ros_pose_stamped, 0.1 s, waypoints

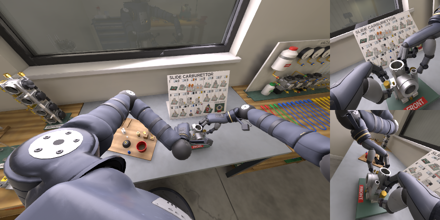R 519 27 85, -31 18 -93, -19 95 24, 21, tips 15 28 124, 24 65 125, 6 64 125, -10 40 65, -22 39 60. L 452 102 84, 39 -13 -91, -77 -59 -24, 24, tips 15 -27 124, 23 -67 125, 6 -67 126, -10 -40 66, -21 -39 59. Base. Head 32 48. Camera 117 42 631, 56 36 -74, 54 -84 0
right_pose: {position: {x: 0.5188, y: 0.0274, z: 0.0848}, orientation: {x: 0.111, y: -0.977, z: -0.108, w: 0.148}}
right_gripper: {position: 0.0211}
right_thumb: {thumb_x: 0.0154, thumb_y: 0.0285, thumb_z: 0.1240}
right_index: {index_x: 0.0236, index_y: 0.0648, index_z: 0.1254}
right_middle: {middle_x: 0.0060, middle_y: 0.0644, middle_z: 0.1248}
right_ring: {ring_x: -0.0099, ring_y: 0.0401, ring_z: 0.0655}
right_little: {little_x: -0.0216, little_y: 0.0391, little_z: 0.0596}
left_pose: {position: {x: 0.4516, y: 0.1018, z: 0.0842}, orientation: {x: -0.866, y: 0.454, z: -0.208, w: 0.032}}
left_gripper: {position: 0.0244}
left_thumb: {thumb_x: 0.0149, thumb_y: -0.0271, thumb_z: 0.1241}
left_index: {index_x: 0.0232, index_y: -0.0665, index_z: 0.1249}
left_middle: {middle_x: 0.0061, middle_y: -0.0665, middle_z: 0.1256}
left_ring: {ring_x: -0.0100, ring_y: -0.0403, ring_z: 0.0659}
left_little: {little_x: -0.0214, little_y: -0.0387, little_z: 0.0594}
base: {forward: 0.0000, left: 0.0000, turn_left: 0.000}
head: {pan: 0.566, tilt: 0.838}

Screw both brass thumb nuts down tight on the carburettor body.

right_pose: {position: {x: 0.5188, y: 0.0269, z: 0.0842}, orientation: {x: 0.130, y: -0.974, z: -0.105, w: 0.150}}
right_gripper: {position: 0.0206}
right_thumb: {thumb_x: 0.0155, thumb_y: 0.0303, thumb_z: 0.1240}
right_index: {index_x: 0.0236, index_y: 0.0630, index_z: 0.1255}
right_middle: {middle_x: 0.0060, middle_y: 0.0624, middle_z: 0.1247}
right_ring: {ring_x: -0.0099, ring_y: 0.0402, ring_z: 0.0656}
right_little: {little_x: -0.0210, little_y: 0.0390, little_z: 0.0588}
left_pose: {position: {x: 0.4525, y: 0.1017, z: 0.0847}, orientation: {x: -0.874, y: 0.439, z: -0.207, w: 0.036}}
left_gripper: {position: 0.0229}
left_thumb: {thumb_x: 0.0150, thumb_y: -0.0292, thumb_z: 0.1241}
left_index: {index_x: 0.0232, index_y: -0.0650, index_z: 0.1249}
left_middle: {middle_x: 0.0061, middle_y: -0.0636, middle_z: 0.1250}
left_ring: {ring_x: -0.0100, ring_y: -0.0403, ring_z: 0.0661}
left_little: {little_x: -0.0210, little_y: -0.0389, little_z: 0.0586}
head: {pan: 0.555, tilt: 0.838}
